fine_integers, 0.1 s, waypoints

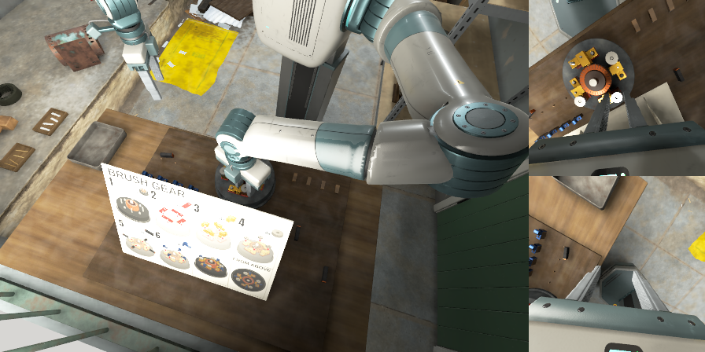R 435 -272 153, 0 0 -100, -76 -65 0, 72. L 532 150 111, 0 0 -100, 5 100 0, 31. Base. Camera 729 333 746, -37 -23 -90, -58 81 3
43499,-27207,15303,28555,-13059,-43,7165,53229,15033,11127,-754,-31375,27,3133,0,0,0

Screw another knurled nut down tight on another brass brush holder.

43519,-27207,15297,28562,-13061,-22,7165,53242,15049,11094,-2352,-31331,50,3133,32,11,2
